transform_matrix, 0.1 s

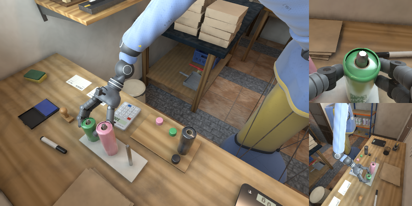R 532 -1026 992, 79 -27 -55, -32 -95 1, 47, tips 0 -36 176, 15 32 178, -15 35 178. Base. Camera 817 -704 1572, -63 -16 -76, -28 96 4
matrix: 0.528 -0.323 0.785 0.532 -0.170 -0.946 -0.275 -1.026 0.832 0.011 -0.555 0.992; gripper: 0.047; thumb: 0.000 -0.036 0.176; index: 0.015 0.032 0.178; middle: -0.015 0.035 0.178
base: 0.000 0.000 0.000

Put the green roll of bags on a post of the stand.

matrix: 0.528 -0.323 0.785 0.532 -0.171 -0.946 -0.275 -1.026 0.832 0.011 -0.555 0.992; gripper: 0.070; thumb: 0.000 -0.049 0.176; index: 0.015 0.044 0.178; middle: -0.015 0.047 0.178
